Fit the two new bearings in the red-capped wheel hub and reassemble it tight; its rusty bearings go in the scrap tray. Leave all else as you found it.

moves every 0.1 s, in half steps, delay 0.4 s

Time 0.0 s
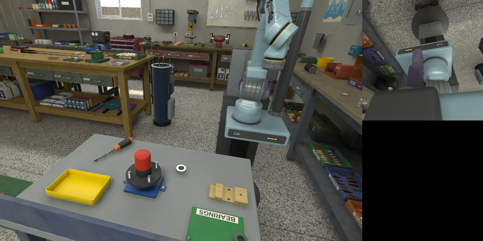C527 R578558415501600501403500525072e596477489

hold
R500494500
R500480500e500482500
R500464500e500464500
R500456500e500456500
R500456500e500458500
R500464500e500460498
R498478500e499470496
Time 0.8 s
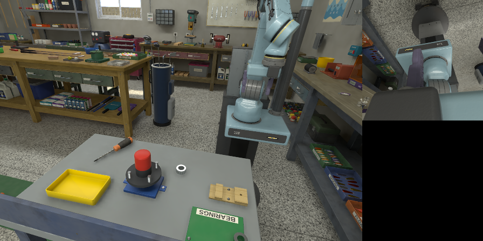C527 R578555415501600501403500525072e596476489

R500494500
hold
hold
hold
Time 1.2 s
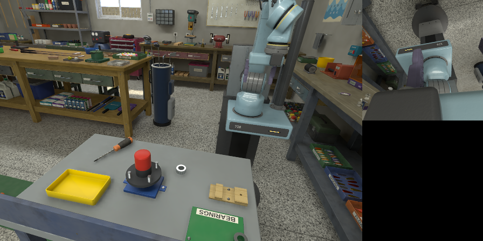C527 R578546415500600501403500525072e596466489

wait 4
B500500498
B500500490
B500500476
B500500463
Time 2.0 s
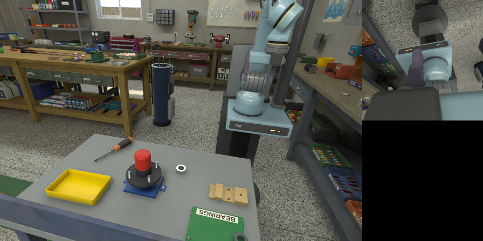C527 R578546415501600501403500525072e596465489

B500500451
B500500441
B500500433
B500500429
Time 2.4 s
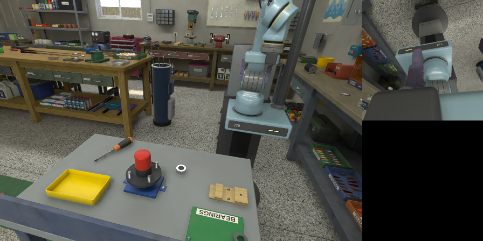C527 R573546416501600501404500529072e595465489

B500500427
B500500429
B500500433
B500500439
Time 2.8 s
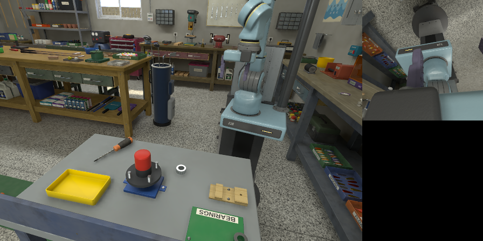C527 R555546424501600500412500547072e591465491

B500500449
B500500460
B500500472
B500500486
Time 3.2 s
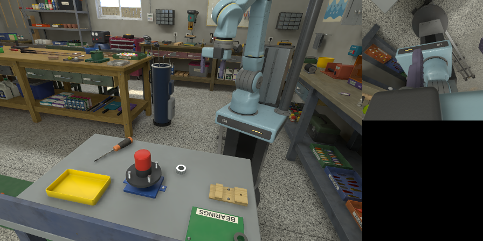C527 R537546436501600500424500564072e586465494

hold
hold
hold
hold
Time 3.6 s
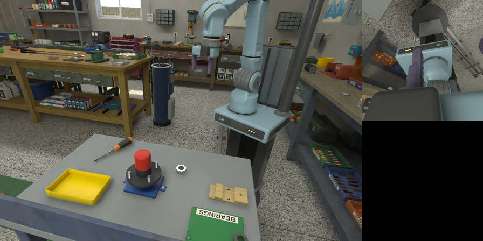C527 R529546444501600500431500573072e584465496

R492500487500498500500
R481500471500494500500
R467502449500490500500
R456502430500488500500
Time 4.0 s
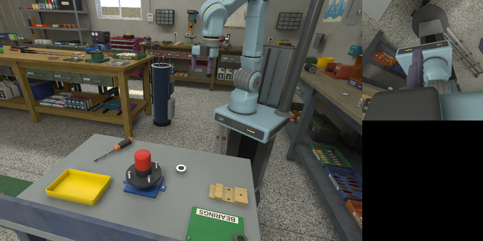C527 R529546444501600500431500573072e584465496

R448504419500486500500
R445508416500484500500
R447510415498484500500
R447512415498484500500
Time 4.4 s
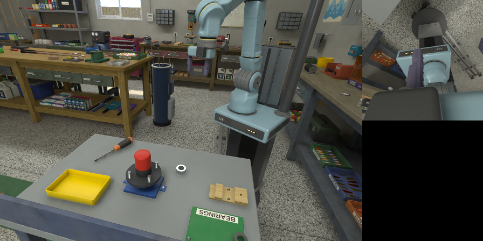C527 R523546435501600500427500569072e579466492

R446514418498484502500
R446518418500486502500
R448522419500486500500
R448528419498484500500
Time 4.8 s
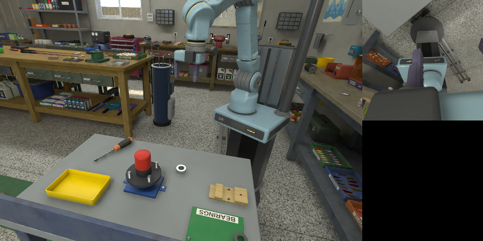C527 R512548417501600500420501560072e564471479

R448534421498484500500
R451540425500484500500
R452550429500486500500
R454558431498486502500
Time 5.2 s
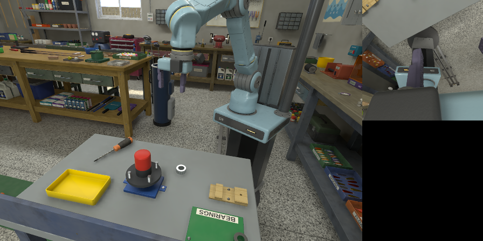C527 R500553399501600501413500550072e550482464

R460570440498484502500
R467580451498484500500
R476584465500486500500
R485578480500488500500
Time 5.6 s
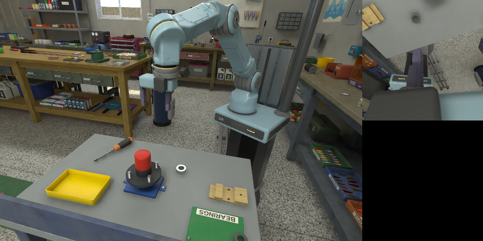C527 R489563382501600501408500539072e539498449

R493556493498492500500
R496534499498494502500
R500516500
hold
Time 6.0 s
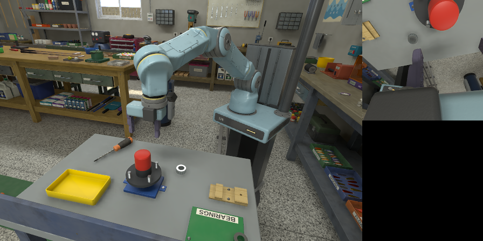C527 R483580373500600501404500528072e532516439

hold
hold
R495514497
R491530493
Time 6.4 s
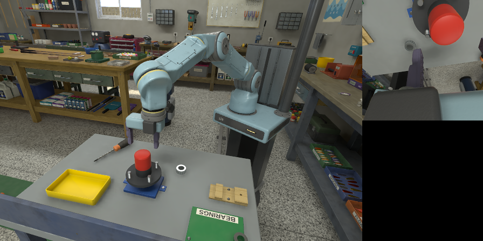C527 R483587372500600500403500524072e530520437

R493546493500500498500
R495550497
R496548499
R496544499
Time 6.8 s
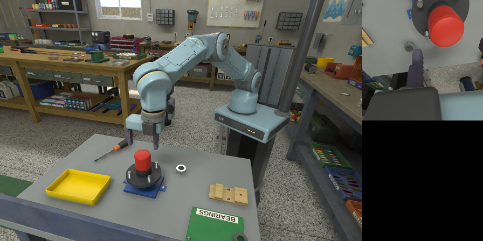C527 R482589372500600500403500524072e530520437

R492528501
R487512504
R488502504
hold
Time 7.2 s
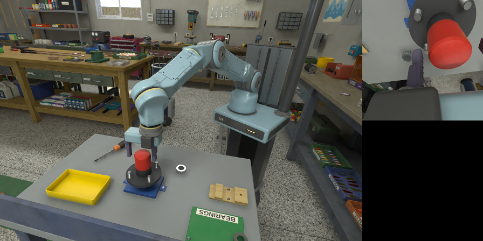C527 R481599371500600500403500524072e528526435

hold
R498500500500500500460
R500500500500500500460
R500500500500500500460
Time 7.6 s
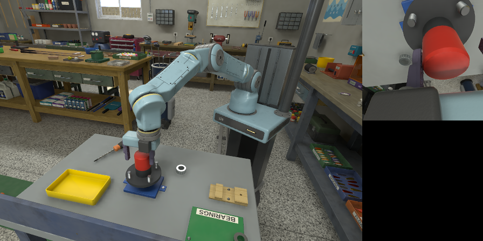C527 R479602371501600500403501524072e526529435

R500500500500500500460
R498500500500500500490
R500500500500500500490
R500500500500500500490
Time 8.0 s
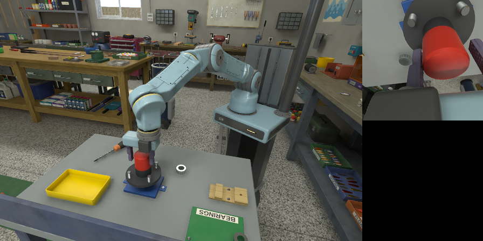C527 R479602371501600500403501524053e526529435

hold
hold
hold
hold
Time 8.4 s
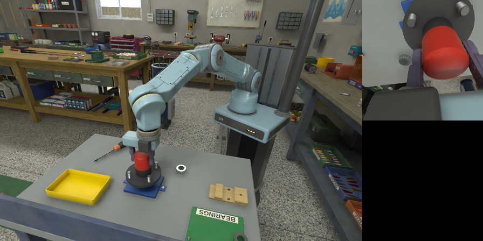C527 R479602371501600500403501524050e526529435

R500490500
R500478500
R500464500
R500456500
R500446500
R504444501500502500500
R522448511500514500500
R544460519500526500500
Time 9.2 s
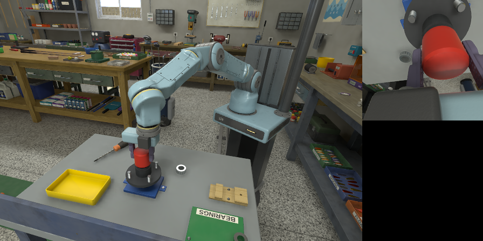C527 R479598371501600500403501525050e527528436

R561480528500532500500
R571500535502536500500
R578514540502540500500e540430532
R586526542500544500500
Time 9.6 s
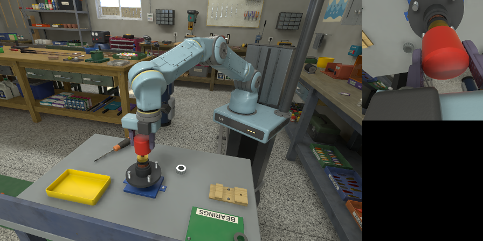C527 R481586372501600500404501529050e529521437

R586538542500544500500
R584548543502546500500
R578560540502548498500
R569572537500546498500
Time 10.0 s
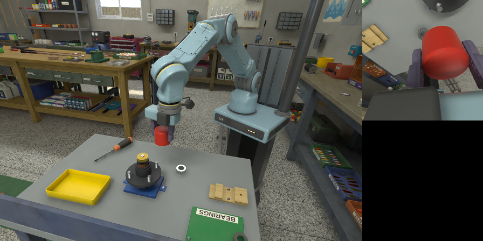C527 R496585379500600500416500554050e538504444

R558582533500546500500
R547592527500546500500
R531592517500542500500
R512582508500534500500
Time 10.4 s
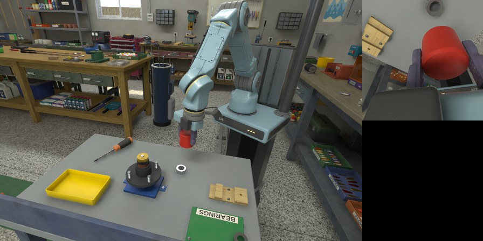C527 R514595389500600500440500580050e547495446

R502560502500522500500
R500538500
R500518500
R500508500
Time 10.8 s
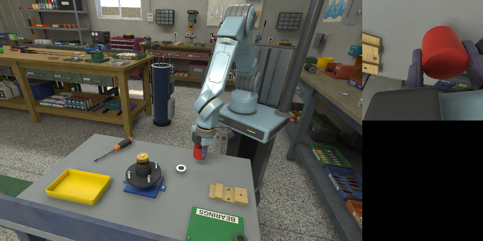C527 R525615395500600500470500595050e551499439

R500508500500500500514
hold
hold
hold
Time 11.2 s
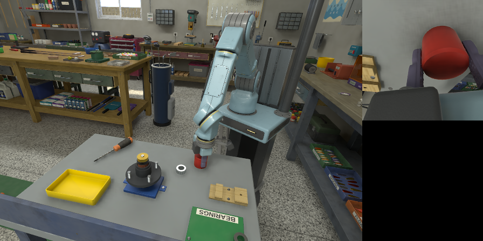C527 R525623395500600500480500598050e550504435

hold
R500498500
hold
hold
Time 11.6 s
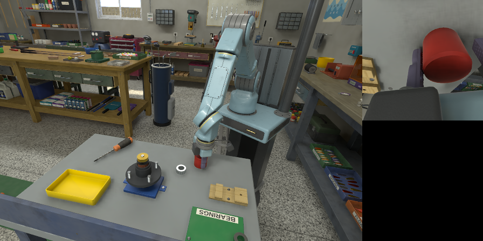C527 R525625395500600501480499598064e549505434

hold
R501492494
R502478488
R503456491
R499436496500506500500
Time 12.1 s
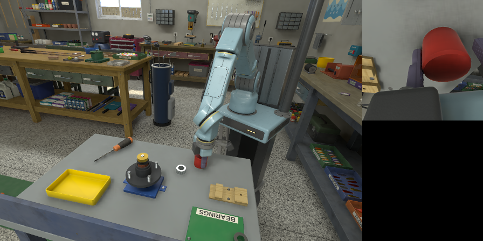C527 R525624395500600500480500598064e549505434

R489424496500536500500
R474422492500570498500
R457426487498586498500
R442432479498590500460
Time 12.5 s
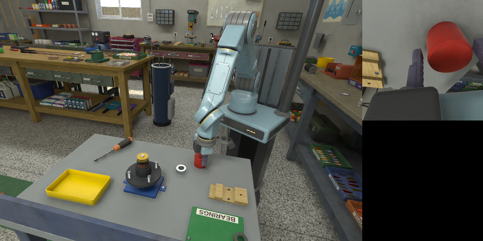C527 R525619394500600500480499598064e551502436

R431444475500590500460
R424454472500590498460
R418462473500590498470
R417470473500590500500
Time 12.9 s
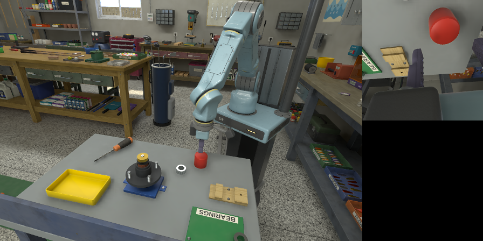C527 R520602392500600500524500597064e557495440

R416478471498590500500
R417486473498590500500
R417492473500590500500
R418500471500588500500
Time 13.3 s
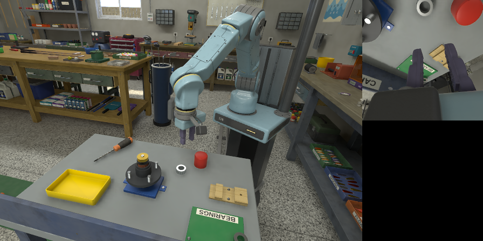C527 R503591386500600500581500558022e556500435

R425512474498584500500
R434524479498578500500
R457526487500556500500
R481524493500534500500
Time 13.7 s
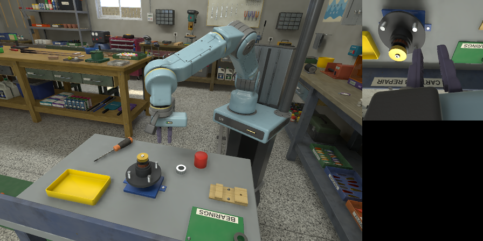C527 R485587380500600500600500493019e548515428

R496514499498516502500
R498506500
hold
hold
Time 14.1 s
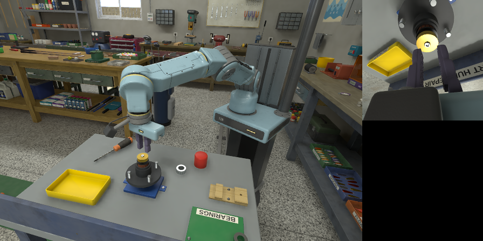C527 R472591375501600500581500441019e535533426

R500510500
R502518500
R504520497502500498500
R503512495
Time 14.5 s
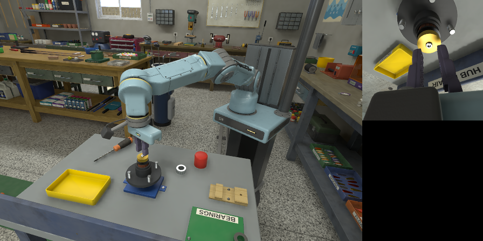C527 R471593374499600500576500435019e535535425

R502504498
R504502497
hold
hold
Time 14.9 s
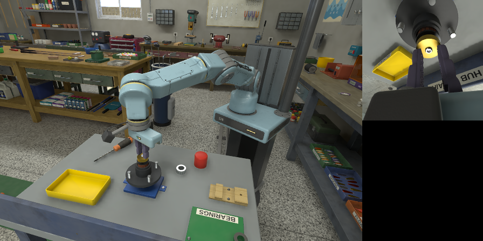C527 R472596374500600500576500435019e535536425

hold
R502502500500500500490
R502502500500500500490
R500502500500500500480
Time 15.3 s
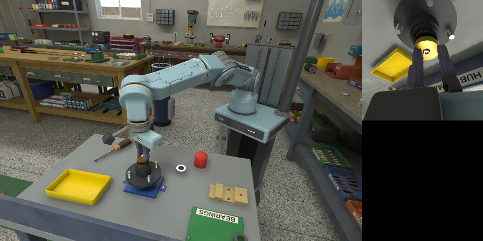C527 R472596374500600500576500435019e535536424

hold
hold
hold
R498502498500476500500
R498500498500432500500
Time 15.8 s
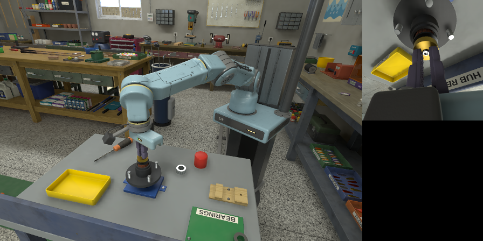C527 R472596374500600500576500435009e535536424

R497500496500402500500
R497500496500394500500
R497500496500394500500
R499500496500392502500
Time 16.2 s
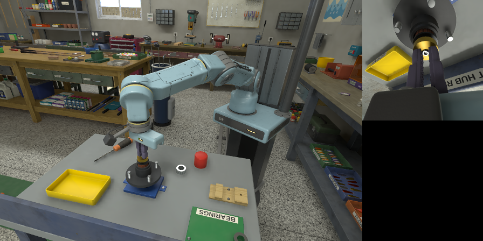C527 R472596373500600500585500447008e535536425

R499500496500392502500
R501500496500394502500
R502500498500394500500
R502500498500392500500
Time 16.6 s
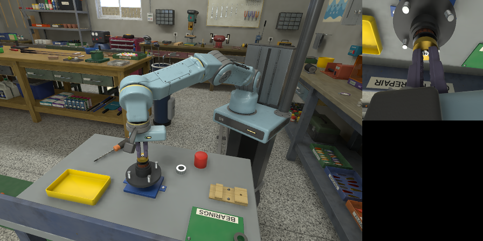C527 R472596373500600500597499525008e533536427

R502500498500394502500
R502500500500394502500
R502500500500394502500
R502500502500392502500
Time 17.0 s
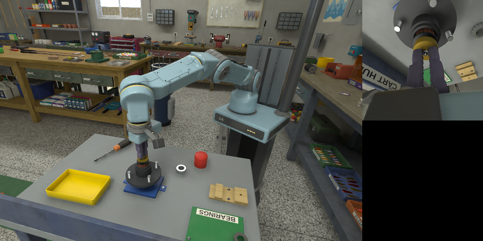C527 R472596372500600500548500588008e531535428

R502500502500392502500
R502500502500394502500
R501500504500394502500
R501500504500394502500
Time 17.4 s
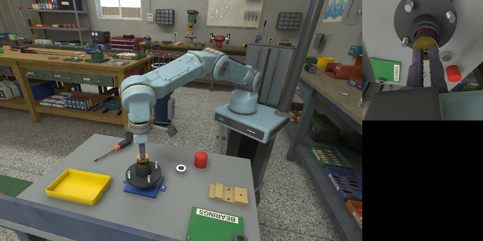C527 R473596372500600500469500595008e530534430

R501500504500394502500
R499500504500396502500
R499500504500398502500
R499500504500398502500
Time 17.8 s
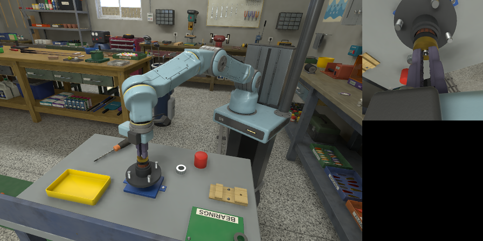C527 R474596372500600500410500543008e528531432

R497500505502398500500
R497498505502396500500
R496498503500398500500
R496498503500400500500
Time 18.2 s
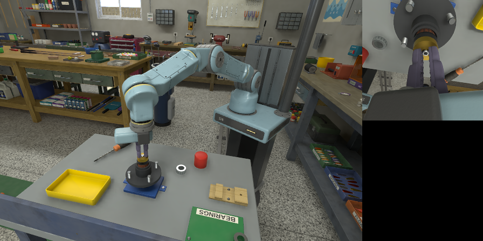C527 R474596373500600500406500466008e526530435

R494498503500402500500
R496498503500428500500
R498498500500468500500
hold
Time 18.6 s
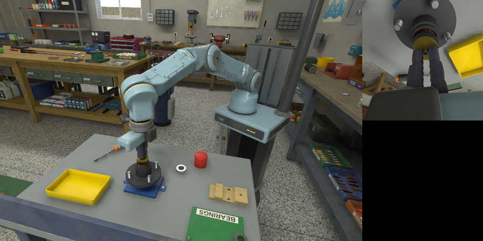C527 R473596374500600500457500410008e524530437

hold
R499500504500502502510
R499502506500508502509
R505500505498542500500
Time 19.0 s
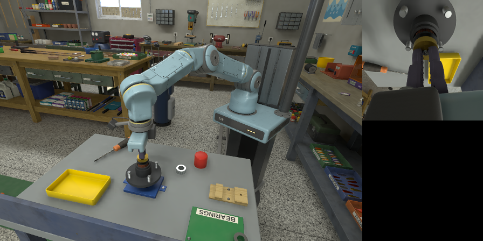C527 R473596374501600500498500400008e522531438

R508502501498578498500
R508500499500596498500
R505500495500600500500
R505500493500604500500
